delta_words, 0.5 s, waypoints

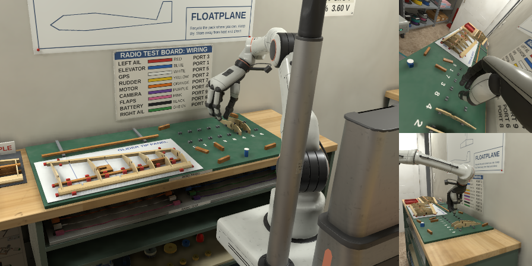R 112 570 1511, -6 100 -3, -88 -6 -48, 15, tips 21 48 177, 34 84 178, 9 84 178, -14 57 94, -30 56 84. Camera 669, 2 40 92, 100 -4 0

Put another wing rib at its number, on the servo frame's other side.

R right 44 down 24 away 60 tipaway 1 tipright 1 open 1t500500500r500500500l500500499
